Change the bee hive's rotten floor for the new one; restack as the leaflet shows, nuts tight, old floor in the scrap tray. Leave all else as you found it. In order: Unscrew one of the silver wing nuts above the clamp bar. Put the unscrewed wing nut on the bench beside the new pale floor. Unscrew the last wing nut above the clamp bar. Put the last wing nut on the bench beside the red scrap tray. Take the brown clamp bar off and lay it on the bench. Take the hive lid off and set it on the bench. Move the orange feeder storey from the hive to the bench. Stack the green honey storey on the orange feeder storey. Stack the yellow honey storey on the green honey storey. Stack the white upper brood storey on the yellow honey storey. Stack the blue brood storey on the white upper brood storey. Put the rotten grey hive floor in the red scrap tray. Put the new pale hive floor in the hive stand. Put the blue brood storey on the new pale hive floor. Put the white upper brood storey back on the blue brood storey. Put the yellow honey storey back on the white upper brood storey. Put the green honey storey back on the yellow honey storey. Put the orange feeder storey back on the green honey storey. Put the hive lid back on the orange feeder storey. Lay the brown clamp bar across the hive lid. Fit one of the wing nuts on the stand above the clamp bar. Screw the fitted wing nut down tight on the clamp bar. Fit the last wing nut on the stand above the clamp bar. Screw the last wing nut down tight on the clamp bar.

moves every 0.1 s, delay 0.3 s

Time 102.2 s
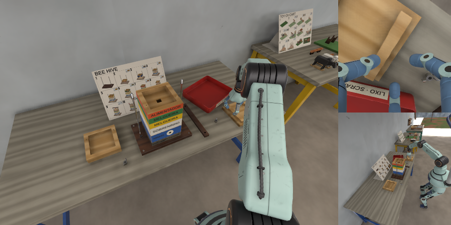C547 R591672416507600503411508455049t500468646i528516647m472517646e561566343

R458460481499491501500
R458461481499491501500
R457462482498491501500
R457462482498491502500
R456462481499491502500
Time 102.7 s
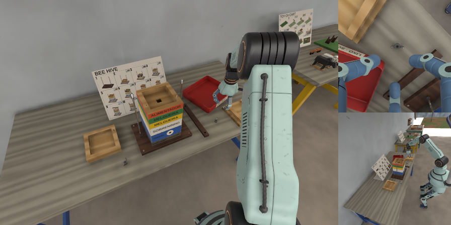C547 R568650406506600504420507441049t500468646i528516646m472517646e548542331

R455463481499490501500
R455463481498491501500
R455464482498491501500
R453466481499491501500
R452469480499491501500
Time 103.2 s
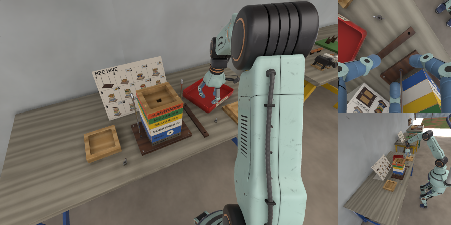C547 R545630396504600503431505428049t500468646i528516646m472517646e537528317

R450474478498491502500
R448480479498491502500
R446486479499491501500
R444492477499490501500
R444498476498490501500
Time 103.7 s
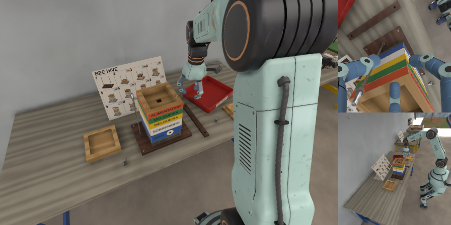C547 R518615385502600502444503417049t500468646i528516646m472517646e529520304

R445503477498491501500
R447507479499492501500
R453509481499492502500
R465511485499494502500
R478510491499497501500
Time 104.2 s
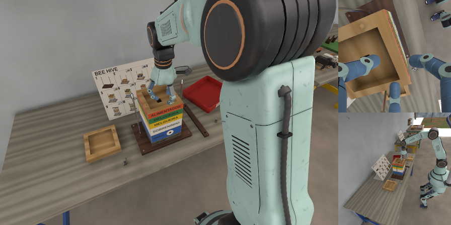C547 R488614373501600501459501409049t500468646i528516646m472517646e521519299

R489506496
hold
hold
hold
R501512500500499500500t500501500i498499500m501499500
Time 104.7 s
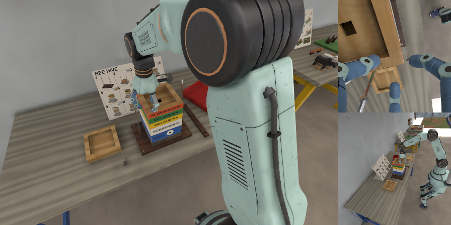C547 R477618368500600500465500406049t500468646i528516646m472517646e517520299

R502524500t500505499i494496499m506496499
R502527500500499500500t500502500i498498500m502498500
R501523500t500499500i501500500m500500501
R501513500
hold
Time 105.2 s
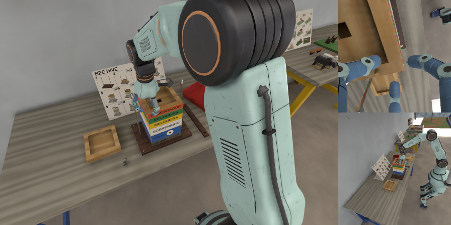C547 R478626368500600500466500406042t500471646i524514646m475515646e516522302

R500500500
hold
Rt500504500i496498500m505497499
hold
Rt500504500
Rt500504500i496498500m504498500
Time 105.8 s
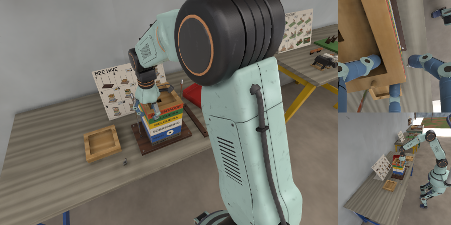C547 R478629368500600500466500406046t500469646i527515646m474515647e515523303

Rt500504500i496498500m503498500
Rt500504500m503498500
Rt500504500i496498500m504498500
Rt500504500i496498500m504498500
Rt500504500i496498500m499500500
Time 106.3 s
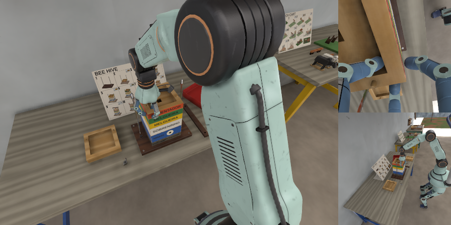C547 R478629368500600500466500406032t500475646i521512646m480512646e515523303

Rt500504500i499499500
Rt500504498i494496497m506496497
Rt500514494i482489490m520489490
Rt500519489i475485483m527485484
Rt500518490i476486484m524486485
R500498500502500500500i476486485m523486486
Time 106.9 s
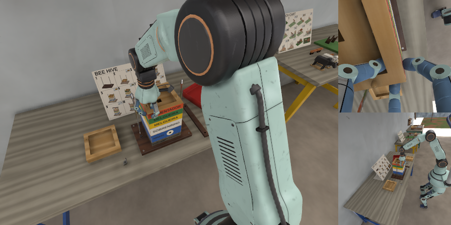C547 R478629368500600500466500406025t500480646i517510646m482511646e515523303

R499490498507500498500
R499480496511500496500
R499472496510500496500t500518491i477487486
R499466498506500497500t500522488i474486483m525487484
R499457499503500499500t500525486i472484480m528485481
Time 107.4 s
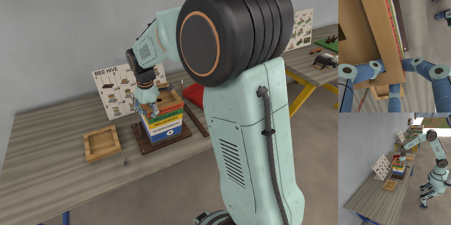C547 R478625368503600508466509406023t500480646i516509645m483509645e516520298

R497451498t500528484i469483477m531483478
R493457494i470483478
R488469490501499499500t500527485m530483479
R477480483501496499500i470482478
R466488476500494500500
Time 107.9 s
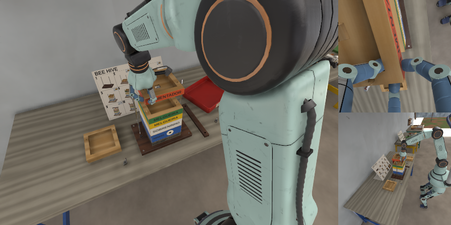C547 R476603366504599514466515407022t500480646i516509645m484509645e520515289

R458492469500492500500
R453495466500491500500
R451499465501490500500
R451504465501490500500
R451510465500491500500
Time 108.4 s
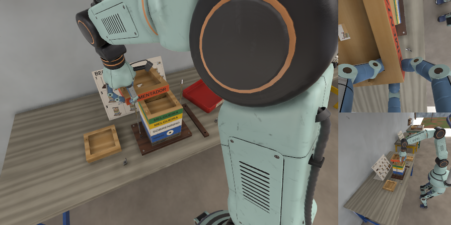C547 R457596353504599514478515404022t500480646i516508645m484509645e517515286

R453515467500491501500
R455522469500492501500t500527483i470482478m529483479
R457528470500493501500
R458535472500493501500
R461539474501494501500
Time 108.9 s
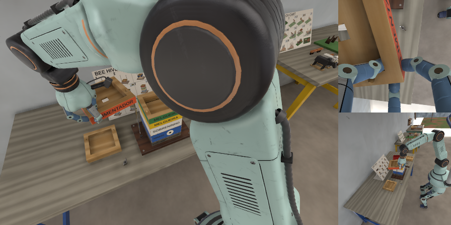C547 R431603335501599515494515401022t500479646i516508645m484509645e505519285

R464541476501495500500
R465543477500495500500
R466545478500495501500
R467547479501496501500
R468547481501497501500
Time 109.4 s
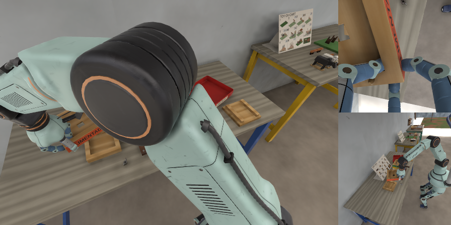C547 R410624320500599515506515401022t500480646i516508645m484509645e487530285

R469548481501497501500
R470549482501497501500
R471550482501498501500t501528483i471482479m529483480
R472550483500498501500
R472551483500498501500
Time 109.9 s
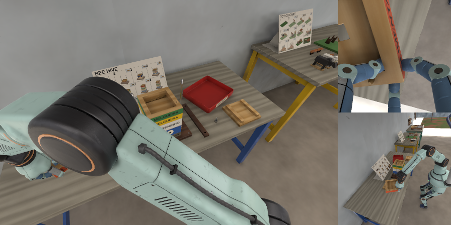C547 R392650309499599515512515402022t500480646i516508645m484509645e468548283

R473550484501498501500
R476546485501498501500
R481539489
R487529493501499502500
R493515497
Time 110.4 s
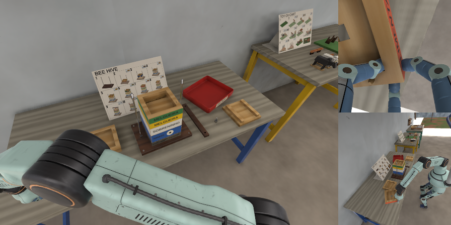C547 R378677300499599514516514402022t500480646i516508645m484509645e454573279

R498505500
Rt501528483i471481479m528482480
hold
hold
hold
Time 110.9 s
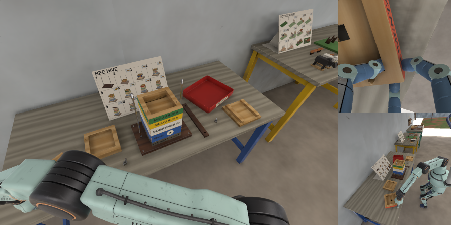C547 R374685298497599514517515402022t500480646i516508645m484509645e452582278

R500500500502500500500
R499502500
R499504499502500500500
R499505499503500501500
R499505499
R499505500502500501500t501528482i472481479m527482481
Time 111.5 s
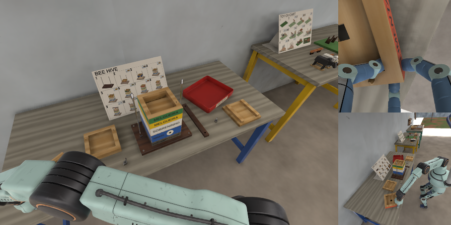C547 R374686298498599516517516403022t500480646i516508645m484508645e451583277

R499505500
R499505500502501500500
R499505500
R500505500
R501505500
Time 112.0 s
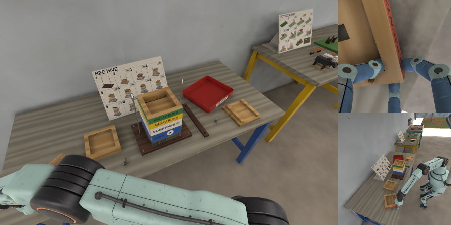C547 R373689298497598518516519403022t500480646i516508645m484508645e451585276

R500504500
hold
R500499500
Rt501529482m526483482
hold
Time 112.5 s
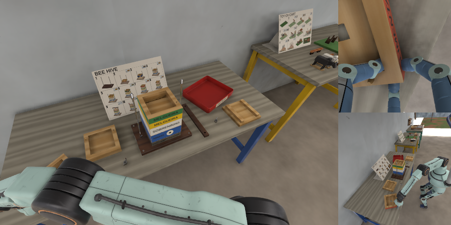C547 R373691298497598519515519403022t500479646i516508645m484508645e450587276

hold
hold
hold
R500500500500500500500t501516493i485490492m514491493
Rt500500499i499500500m501500500
Rt500498500i502501500m498501500
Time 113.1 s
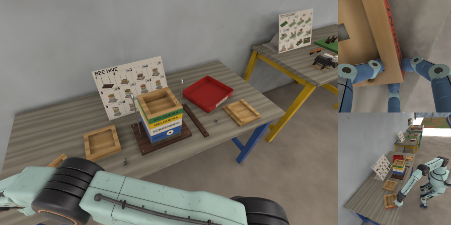C547 R373691298497598519516519403022t500479646i516508645m484508645e451586276

Rt500496500i503502500m497502500
Rt500492500i509505500m491505500
Rt500490500i510507501m490507501
Rt500493500i508506501m492505501
Rt500498500i504503501m496503501
